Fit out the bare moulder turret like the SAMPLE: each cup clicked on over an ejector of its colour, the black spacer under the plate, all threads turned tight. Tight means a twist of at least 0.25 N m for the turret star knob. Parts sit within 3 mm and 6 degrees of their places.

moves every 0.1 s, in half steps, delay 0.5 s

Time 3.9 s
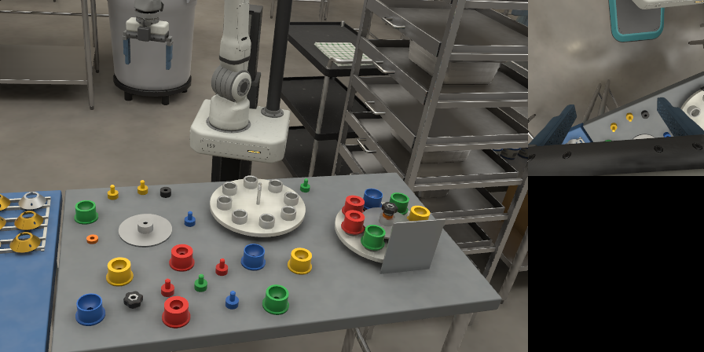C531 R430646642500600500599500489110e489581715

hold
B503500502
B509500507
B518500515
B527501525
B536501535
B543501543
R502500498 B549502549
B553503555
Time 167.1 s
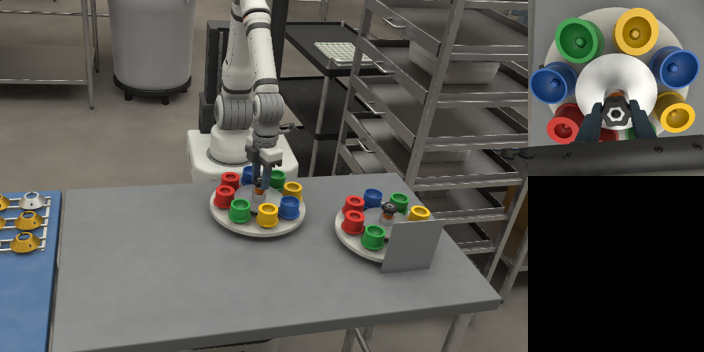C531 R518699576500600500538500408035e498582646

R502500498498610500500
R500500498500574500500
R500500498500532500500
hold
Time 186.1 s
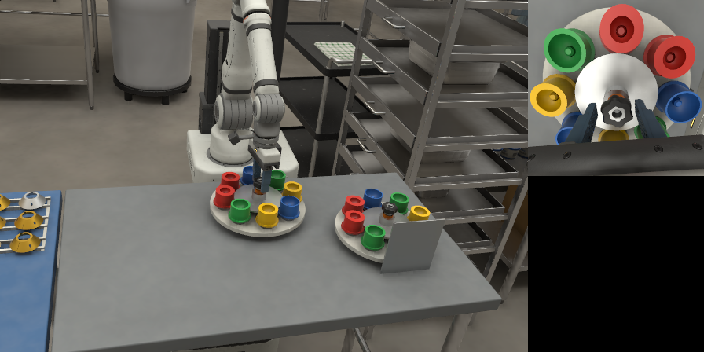C531 R518699576500600500444500583050e498582646

hold
R500500500500500500475
hold
hold
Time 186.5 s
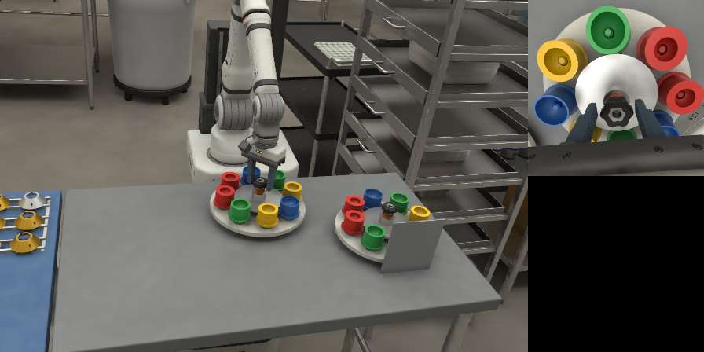C531 R518699576500600500415500552050e499582646

hold
hold
hold
R502500498500508500500
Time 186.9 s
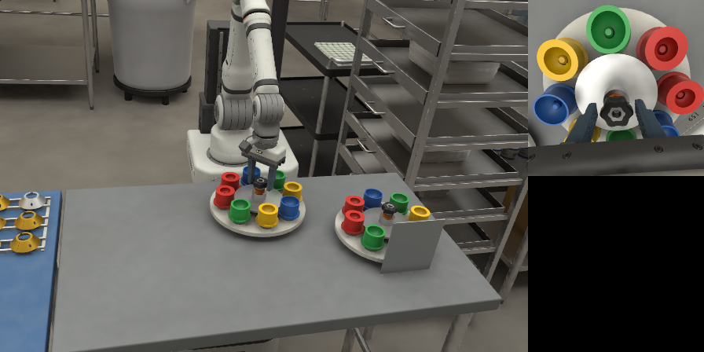C531 R518699576500600500415500552044e499582646

R500500498500546500500
R500500498500586500500
R502500498500612500500
R502500498500618500500
R502500498500618500500
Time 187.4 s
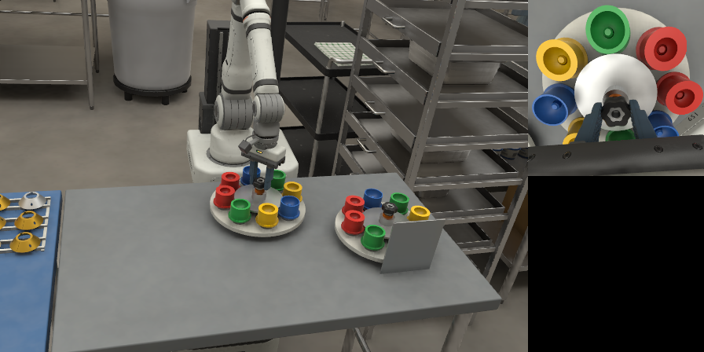C531 R518699576500600500415500553035e499582646

R502500498500616500500
R502500498500618500500
R502500498500618500500
R502500498500618500500
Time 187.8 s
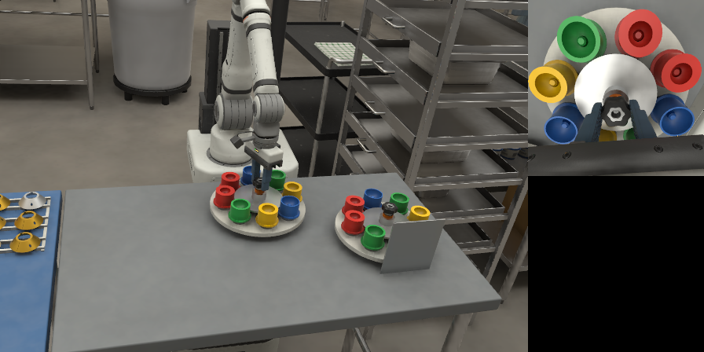C531 R518699576500600500458500591035e499582646

R502500498500618500500
R502500498500618500500
R500500498500618500500
R500500498500618500500
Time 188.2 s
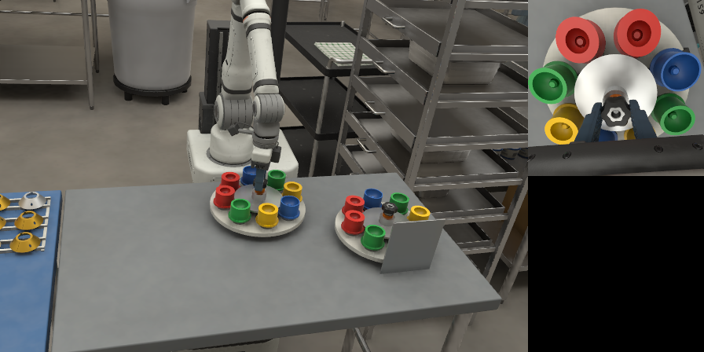C531 R518699576500600500536500593035e499582646

R500500498500618500500
R500500498500616500500
R500500498500616500500
R500500498500618500500
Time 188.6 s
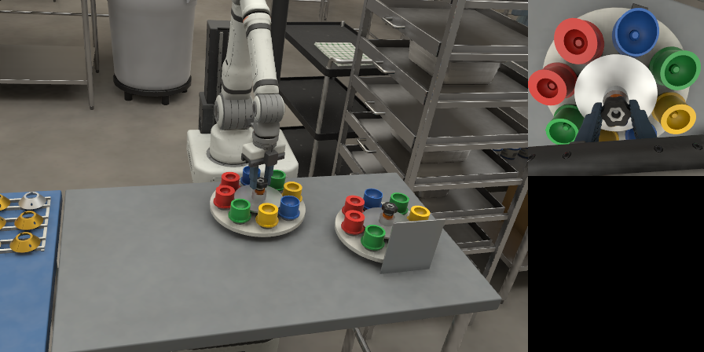C531 R518699577500600500592500539035e499582646

R500500498500618500500
R500500498500616500500
R500500498500616500500
R500500498500616500500
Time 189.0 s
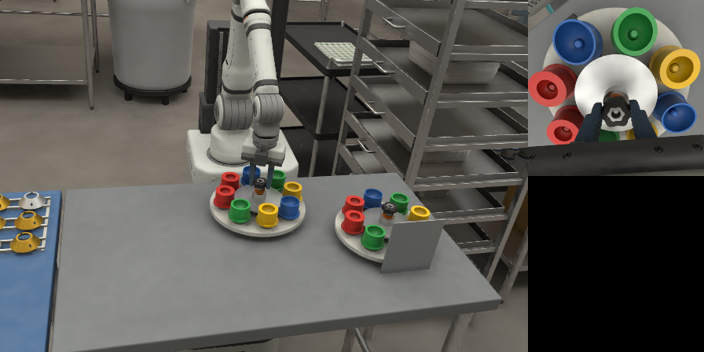C531 R518699577500600500592500460035e499582646

R500500498500616500500
R500500498500616500500
R500500498500616500500
R500500498500616500500
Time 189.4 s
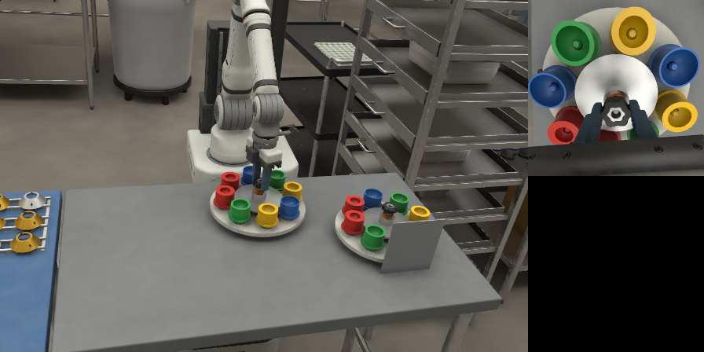C531 R518699576500600500544500410035e499582646

R500500498500610500500
R500500498500572500500
R500500498500530500500
hold
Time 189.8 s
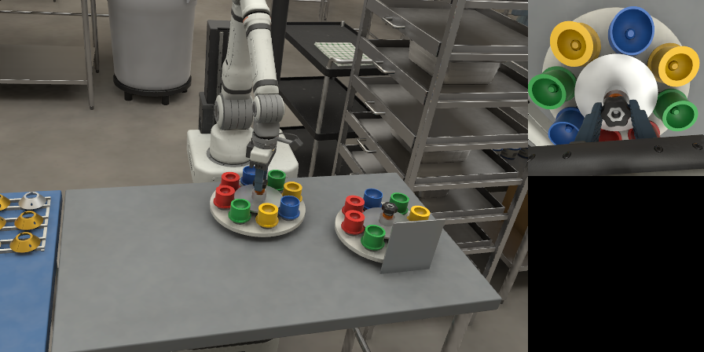C531 R518699576500600500456500410035e499582646

hold
R500500500500500500500
hold
hold
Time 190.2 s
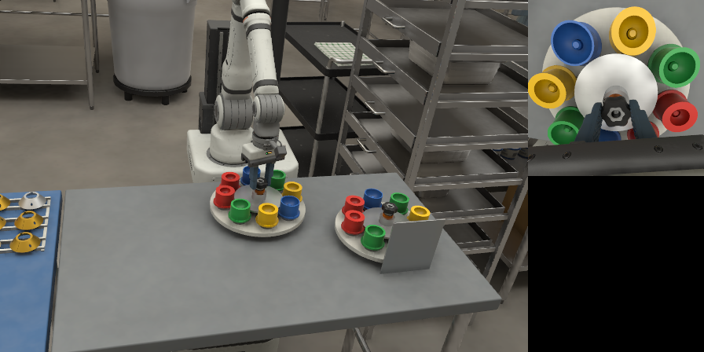C531 R518700576500600500413500450035e499582646

hold
R500500500500500500515
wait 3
R500500500500496500500
R500500500500462500500
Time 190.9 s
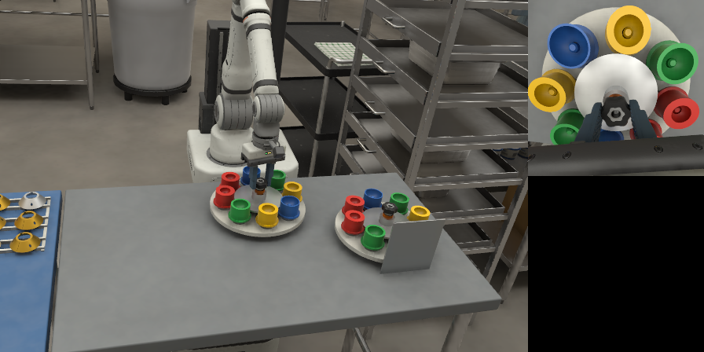C531 R518700576500600500412500453035e499582646

R500500500500420500500
R500500500500392500500
R500500500500384500500
R500498500500384500500
